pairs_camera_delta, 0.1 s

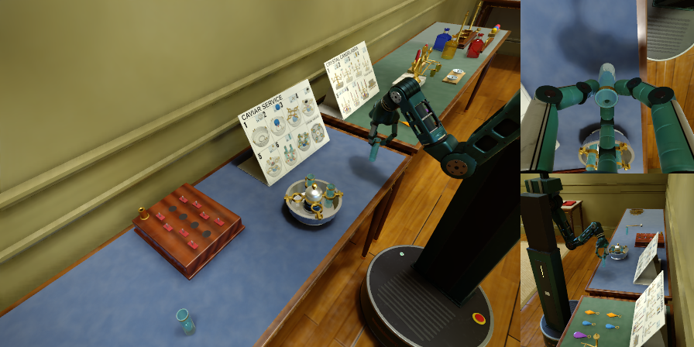R 435 -122 1066, 5 74 67, 13 66 -74, 22, tips 0 -20 152, 16 9 152, -16 9 152. Base. Camera 788, -4 -75 -66

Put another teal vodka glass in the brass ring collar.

position x=-38 y=+15 z=-40 rotation rx=-0.6 ry=-5.2 rz=-3.9 grip=-15 thumb thumb_x=+0 thumb_y=+13 thumb_z=-6 index index_x=-16 index_y=-10 index_z=-9 middle middle_x=+17 middle_y=-10 middle_z=-10 | base forward=+0 left=+0 turn_left=+0.0
